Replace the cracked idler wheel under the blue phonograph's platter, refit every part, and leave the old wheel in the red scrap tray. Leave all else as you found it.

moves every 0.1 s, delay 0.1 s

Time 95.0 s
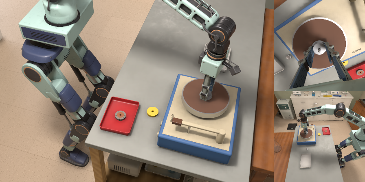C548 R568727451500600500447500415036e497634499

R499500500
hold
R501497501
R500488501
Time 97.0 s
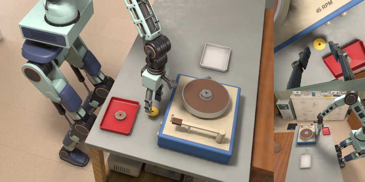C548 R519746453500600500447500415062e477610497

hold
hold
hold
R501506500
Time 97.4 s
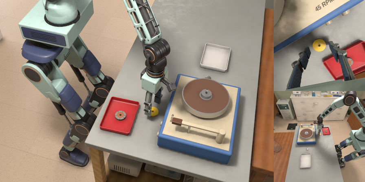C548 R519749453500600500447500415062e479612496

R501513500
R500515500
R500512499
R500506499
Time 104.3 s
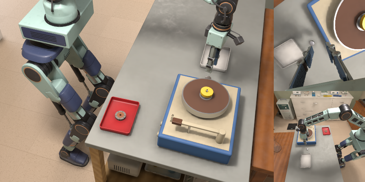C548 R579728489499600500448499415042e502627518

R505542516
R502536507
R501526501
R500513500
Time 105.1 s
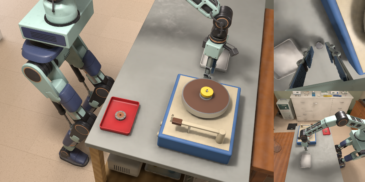C548 R581749497499600500448500415042e507637521

R501507499
R500513499
R500514499
R500512500
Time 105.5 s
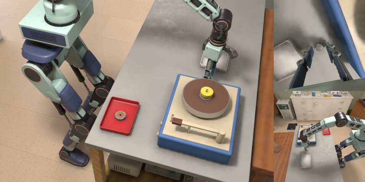C548 R581752497499600500448500415042e508639520

R500507500
hold
hold
R500500500500500500478
hold
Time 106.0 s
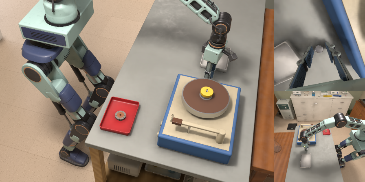C548 R581755497500600500448500415042e509641520

hold
hold
hold
hold
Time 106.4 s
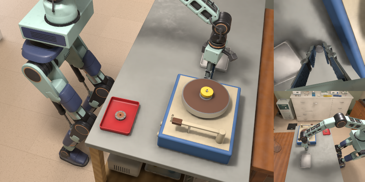C548 R581755497499600500448500415025e509641520

R500500500500500500493
R500500500500500500504
hold
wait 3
R500489500
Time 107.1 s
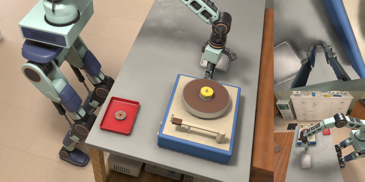C548 R581755497499600500448500415025e509641520

R500476500
R499462499
R498455496
R495455484
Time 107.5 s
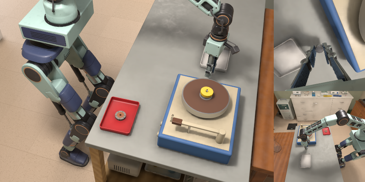C548 R581743497500600500448500415025e506635521

R491461472
R490465463
R489468461
R488472460
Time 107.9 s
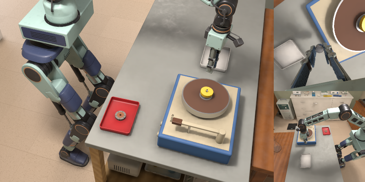C548 R578728486500600500448500415025e501627516

R488473458
R487475457
R487479456
R488488457
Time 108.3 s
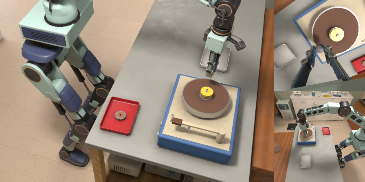C548 R572714466500600500448500415025e497625508

R489498461
R493509474
R497516488
R500511497
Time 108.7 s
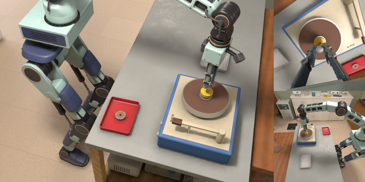C548 R568715451500600501448500415025e495630500

R500504499
hold
hold
hold
R500501501
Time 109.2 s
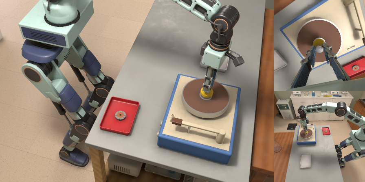C548 R568717451500600500448500415025e496631499

R500502501
R501503501
R500504500
R500504500
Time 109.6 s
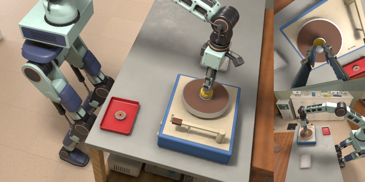C548 R568718451500600500448500415025e496631499

R500503500
R500503500
R500504500
hold
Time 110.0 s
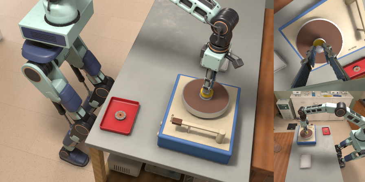C548 R568720451500600500448500415025e496632499

hold
R500502500500523500500
R500502501500547499500
R500502501500555499500
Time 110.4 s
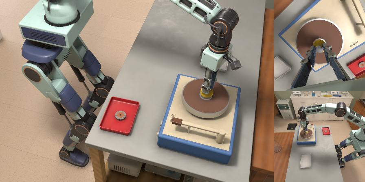C548 R568720451500600500429500429025e497632500

R500502501501556500500
R501501501501556500500
R501501501500556499500
R501501501500555499500
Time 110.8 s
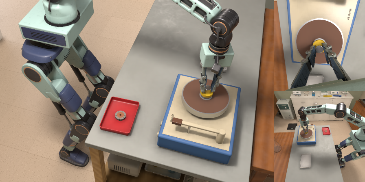C548 R567720451500600500400500505025e498633502

R501501501500555499500
R502501502500555499500
R502501501500556499500
R502501501500555499500
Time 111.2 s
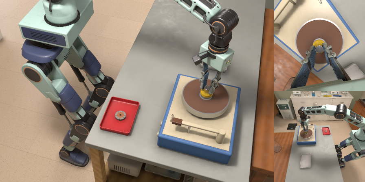C548 R567720451500600500437500578025e500633505

R502501501500555499500
R502501501500555499500
R503501501500552499500
R503501501500532500500
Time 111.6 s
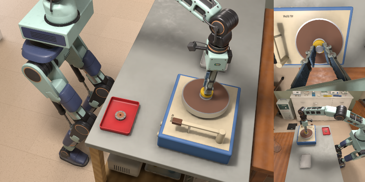C548 R567720451500600500516500599025e502634508

R503501501500511500500
hold
hold
R500500500500500500500
hold
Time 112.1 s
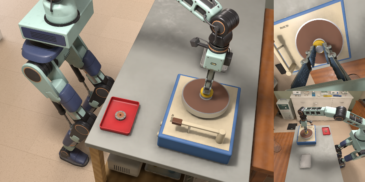C548 R567720451499600500534500594025e503635509

hold
hold
R502501500500497500512
R502501501500492499500
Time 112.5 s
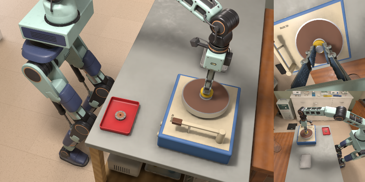C548 R567720451499600500535500594025e503635509

R502501501500476499500
R500500500500458500500
R499500499500449500500
R499500499499446500500
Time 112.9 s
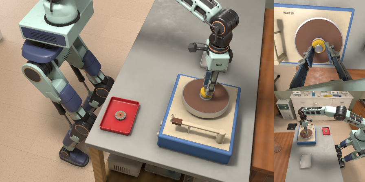C548 R568720451500600500489500599037e502634508

R500499499499445500500
R500499500500445501500
R499500499500445501500
R500500500500445500500
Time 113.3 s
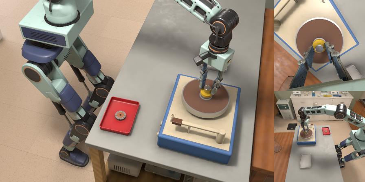C548 R568720451500600500419500559037e500633505

R500500500500445500500
R500500500500446501500
R500500500500445501500
R499500500500444500500
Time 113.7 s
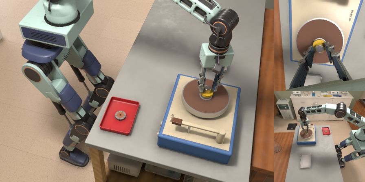C548 R568720451500600500402500480037e498632502

R499500500500445500500
R500499499500445500500
R501500500500445500500
R500500500500445501500
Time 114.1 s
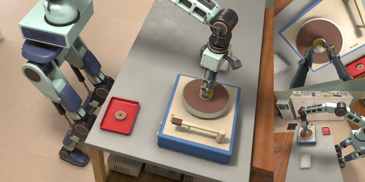C548 R568720451500600500450500413037e496631499

R500500500499446501500
R499500499499446500500
R499500500500445500500
R500500500500445501500
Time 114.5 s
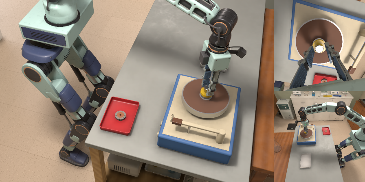C548 R567720451500600499531499405037e494631496

R500501500500445501500
R500500500500445500500
R499499500500445500500
R500500500500445501500
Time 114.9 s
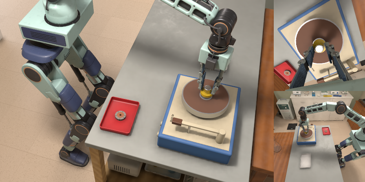C548 R567720451500600500591500459037e492632493

R500501500500445501500
R500501499500445500500
R499500500500445500500
R499500500500449500483
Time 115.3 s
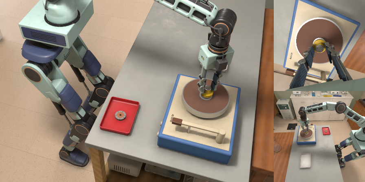C548 R567720451500600500592500540037e490633490

R500500500500469500500
R500500500500494500500
R499500499500522501500
R499500499500543500500
